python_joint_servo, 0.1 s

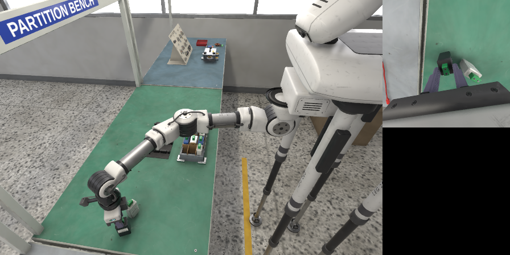R joints -5 90 -94 57 -88 87 36, 799 366 92, 1 0 -100, 43 -90 0, 31. Torso joints 654. Base. Camera 459 695 852, 14 -75 -64, -99 -16 -2
arm.servo_j([-0.086, 1.575, -1.638, 0.991, -1.537, 1.513, 0.635])
arm.gripper.move(0.031)
torso.move(0.654)
base.move(0.000, 0.000, 0.000)

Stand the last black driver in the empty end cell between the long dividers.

arm.servo_j([-0.092, 1.575, -1.640, 0.985, -1.537, 1.516, 0.634])
arm.gripper.move(0.002)
